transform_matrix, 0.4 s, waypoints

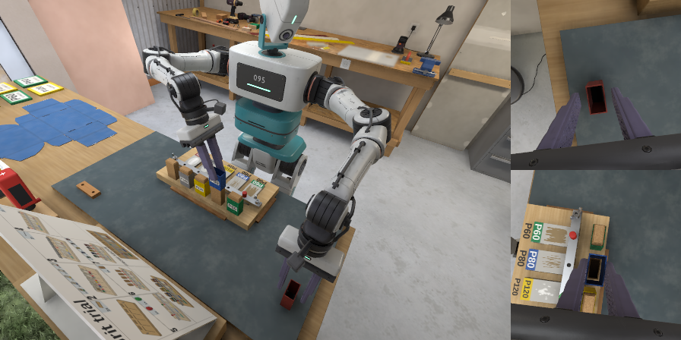R 493 75 1014, 1 37 -93, 100 0 1, 27. L 635 414 922, 14 0 -99, 2 -100 0, 50. Base. Camera 923 427 1512, -67 -35 -65, -52 85 8
right matrix: 0.002 1.000 0.007 0.493 0.929 -0.005 0.371 0.075 0.371 0.006 -0.929 1.014; gripper: 0.027
left matrix: 0.990 0.021 0.139 0.635 0.021 -1.000 0.001 0.414 0.139 0.002 -0.990 0.922; gripper: 0.050
base: 0.000 0.000 0.000

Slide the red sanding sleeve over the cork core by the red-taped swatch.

right matrix: 0.005 1.000 0.005 0.493 0.930 -0.006 0.367 0.075 0.367 0.003 -0.930 1.008; gripper: 0.024
left matrix: 0.990 0.020 0.142 0.635 0.020 -1.000 0.003 0.413 0.142 0.000 -0.990 0.911; gripper: 0.024
